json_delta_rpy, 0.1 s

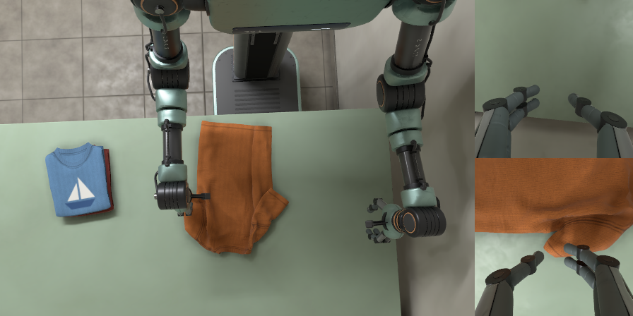R 467 -277 51, 5 0 -100, 100 0 5, 30, tips 0 -24 145, 12 23 146, -12 23 146. L 560 269 122, 9 -14 -99, -100 0 -9, 44, tips 0 31 146, 12 -30 147, -12 -30 147. Base. Camera 427 -124 1215, -6 1 -100, 5 100 1

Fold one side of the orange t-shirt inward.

{"right": {"position": {"x": -0.1, "y": 0.1, "z": -5.1}}}
